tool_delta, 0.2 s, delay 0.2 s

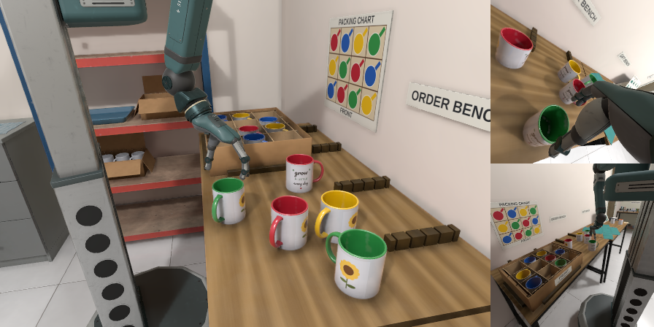R -61 302 650, -3 100 -7, 87 -1 -50, 92, tips 15 -7 124, 21 100 125, 4 100 125. Base. Camera 442, -2 41 91, 100 5 0

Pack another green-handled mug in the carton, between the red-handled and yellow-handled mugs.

R500500515500500500499t500500500i500500500m500500500 B500500500
